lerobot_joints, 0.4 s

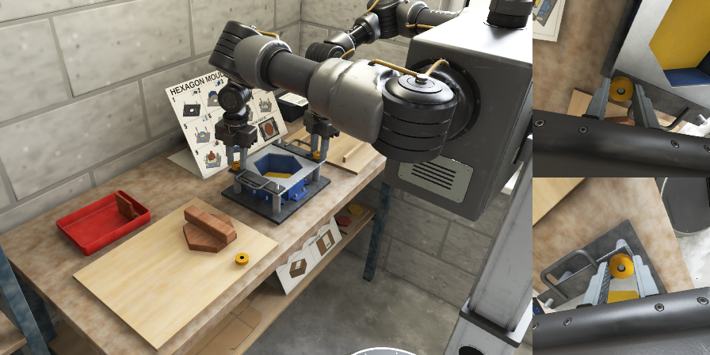R joints 87 17 -109 101 -71 -7 98, 479 -128 118, 0 0 -100, -97 26 0, 32. L joints 92 -2 -128 60 -57 20 -98, 616 81 117, 0 0 -100, -97 -25 0, 31. Torso joints 866. Camera -144 808 786, 55 -62 -57, -74 -67 1
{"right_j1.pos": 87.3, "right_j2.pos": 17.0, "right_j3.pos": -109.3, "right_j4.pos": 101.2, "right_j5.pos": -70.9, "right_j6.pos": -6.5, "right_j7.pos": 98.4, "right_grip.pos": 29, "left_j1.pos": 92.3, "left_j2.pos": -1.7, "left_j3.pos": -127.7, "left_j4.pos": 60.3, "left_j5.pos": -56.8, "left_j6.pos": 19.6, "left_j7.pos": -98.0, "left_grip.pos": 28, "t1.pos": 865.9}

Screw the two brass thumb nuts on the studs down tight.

{"right_j1.pos": 88.0, "right_j2.pos": 16.9, "right_j3.pos": -109.9, "right_j4.pos": 101.4, "right_j5.pos": -70.5, "right_j6.pos": -5.9, "right_j7.pos": 113.9, "right_grip.pos": 1, "left_j1.pos": 92.4, "left_j2.pos": -1.4, "left_j3.pos": -126.9, "left_j4.pos": 60.6, "left_j5.pos": -57.6, "left_j6.pos": 19.2, "left_j7.pos": -113.3, "left_grip.pos": 0, "t1.pos": 862.5}
